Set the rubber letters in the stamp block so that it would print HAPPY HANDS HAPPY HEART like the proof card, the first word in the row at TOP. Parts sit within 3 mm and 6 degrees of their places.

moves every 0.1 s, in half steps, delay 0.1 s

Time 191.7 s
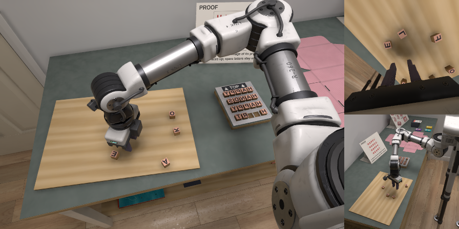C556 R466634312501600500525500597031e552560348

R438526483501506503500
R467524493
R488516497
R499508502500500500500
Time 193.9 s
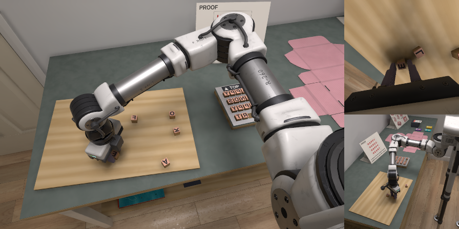C556 R455645308500600500529500596025e535567347

hold
hold
hold
R500482500
R503464502
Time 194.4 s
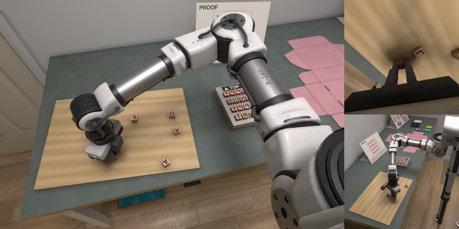C556 R455645308500600500529500596019e535567347

R523446509500498500500
R548442514500496500500
R579456523500494500500e591478506
R605478531500490500500
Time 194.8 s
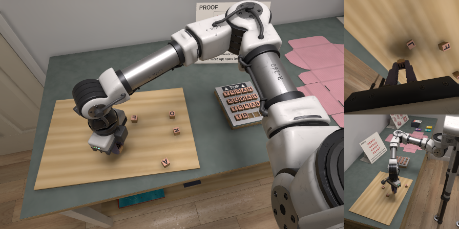C556 R461634310500600500527500596019e541561347

R616494535498486499500
R618498536498484499500
R616500535500484500500
R618500536500484500500
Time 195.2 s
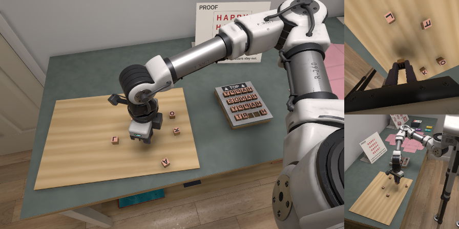C556 R485632318499600500518500598019e568559346

R618500536501484498500
R618500536499484497500
R616502535499484497500
R616502535500484500500e619500414
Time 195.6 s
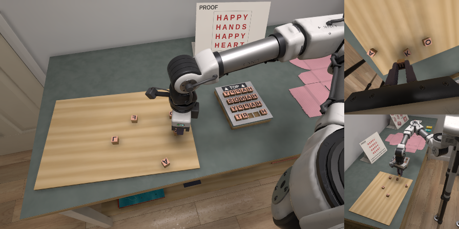C556 R510632326500600500506500600019e596557336

R616500535500484500500e612502406
R616500535500484500500
R616500535500484500500
R615500537501484498500
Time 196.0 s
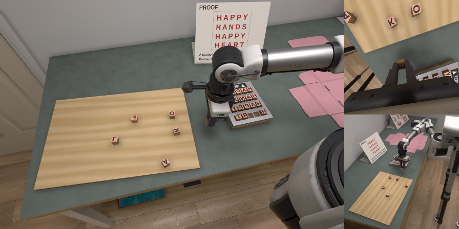C556 R534633333499600500494500600019e620557316

R617500538501484498500
R617500538501484498500
R612502535500484500500
R604504532500486500500
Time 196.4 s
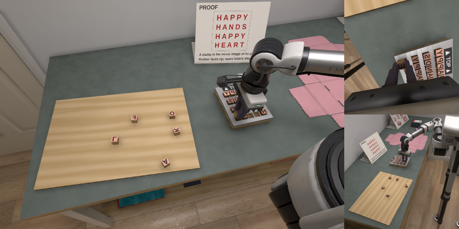C556 R559633341500600500483500599019e633556295

R586508527501490498500
R565512519501494498500
R537512512
R517510507500498500500
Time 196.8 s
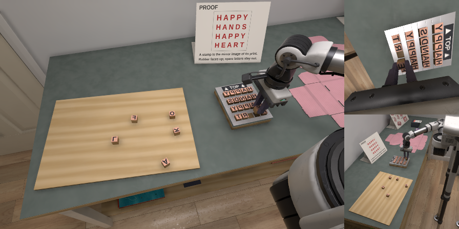C556 R575634346500600500476500597019e638557283

R505506503
hold
hold
R498500499
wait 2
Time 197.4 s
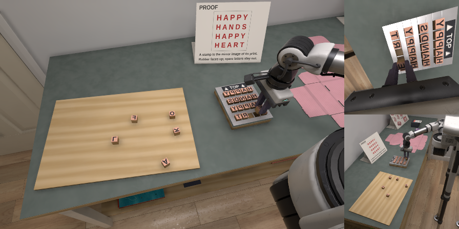C556 R576636347500600500476500597019e638557283

hold
R498506499
R498512499499500497500
R498514499
R498512499
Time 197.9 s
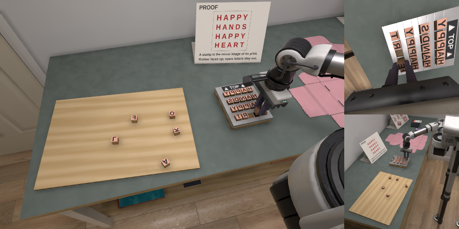C556 R576637347501600499476501597019e638558283

R500512500
R500512500
R500514500
R500514500
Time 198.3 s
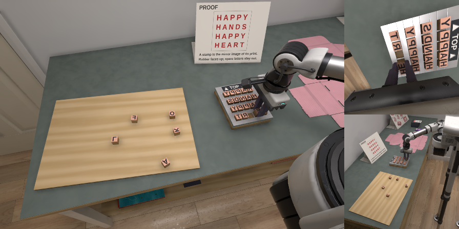C556 R576640347501600499476501597019e638559284

R500512500
R500508500
hold
hold
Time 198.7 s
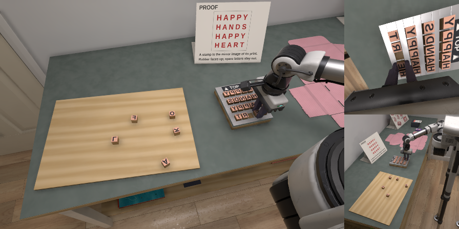C556 R576642347501600500476501597019e638560285

hold
R500500500500500500510
R500500500500500500507
hold
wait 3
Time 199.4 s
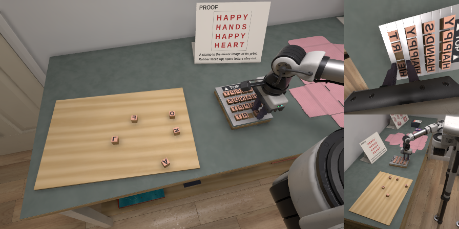C556 R576642347501600500476501597026e638560285

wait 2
R500482500
R494464499500500500505e500490496
R462458499e490486522
R425466498500496500500
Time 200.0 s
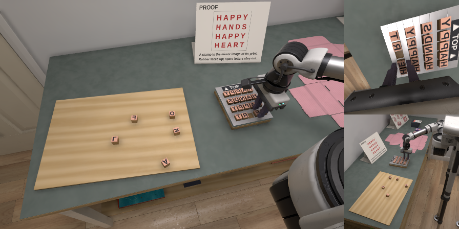C556 R576638347501600500476501597026e638559284

R396480493500490500500
R380492484500488500500
R376498470500486500500
R378498459499486502500
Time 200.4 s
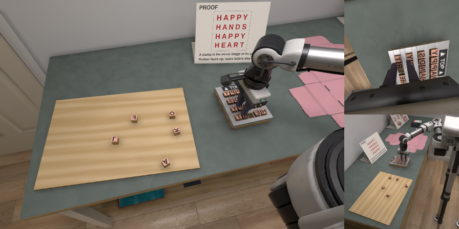C556 R556633345501600500471500596026e632557298

R383500451499486502500
R386500446501486503500e427512590
R387500439502486501500
R390500434499486502500
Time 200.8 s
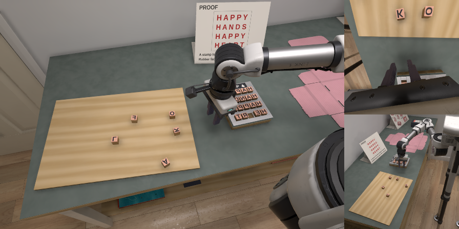C556 R531633335501600500461500592031e618557318

R397500426499486502500
R401500420499486502500
R411504414500486500500
R423508414500486500500
